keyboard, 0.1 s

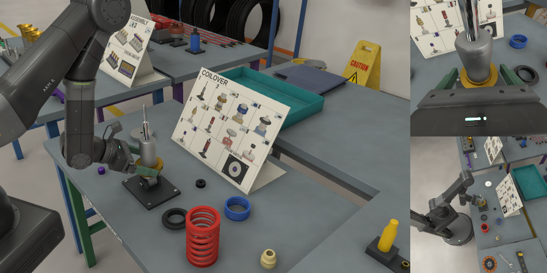R -158 619 848, 80 50 34, 39 0 -92, 99. Base. Camera 724, 1 52 85, 100 -2 0

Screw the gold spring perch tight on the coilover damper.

> x29
